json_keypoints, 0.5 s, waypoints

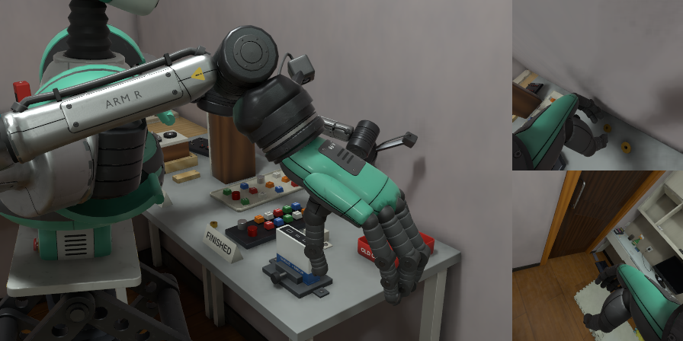R 261 -479 343, 1 -1 -100, 77 -63 1, 60, tips 15 9 124, 21 84 125, 4 84 125, -12 85 122, -27 87 109. L 622 216 46, 14 -3 -99, -24 -97 0, 28, tips 15 -25 124, 24 -69 125, 6 -68 125, -10 -40 66, -21 -39 59. Base. Camera 50 -907 645, 24 89 -39, 96 -27 -3
{"right": {"points": [260.4, -477.1, 463.2, 230.4, -453.5, 342.6, 292.3, -504.1, 343.8], "thumb": [15.2, 9.4, 124.2], "index": [21.0, 84.2, 125.4], "middle": [4.1, 84.5, 125.3], "ring": [-12.4, 85.1, 121.7], "little": [-27.4, 86.5, 109.4]}, "left": {"points": [605.3, 219.4, 165.0, 616.2, 192.3, 46.1, 627.7, 239.1, 46.3], "thumb": [14.6, -25.2, 124.2], "index": [23.8, -68.5, 125.4], "middle": [6.1, -68.3, 125.1], "ring": [-9.7, -40.3, 66.0], "little": [-21.5, -38.9, 59.4]}, "base": [0.0, 0.0, 0.000]}

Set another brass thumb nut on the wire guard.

{"right": {"points": [260.3, -477.1, 463.0, 230.1, -453.3, 342.4, 292.4, -504.2, 343.6], "thumb": [15.2, 8.8, 124.4], "index": [21.0, 84.6, 125.5], "middle": [4.1, 84.7, 125.3], "ring": [-12.4, 84.9, 121.7], "little": [-27.4, 86.6, 109.4]}, "left": {"points": [611.0, 220.9, 141.0, 622.0, 194.0, 22.1, 633.4, 240.5, 22.3], "thumb": [14.7, -25.1, 124.2], "index": [23.8, -68.6, 125.4], "middle": [6.1, -68.3, 125.0], "ring": [-9.8, -40.5, 65.3], "little": [-20.8, -39.0, 58.7]}, "base": [0.0, -0.2, 0.000]}
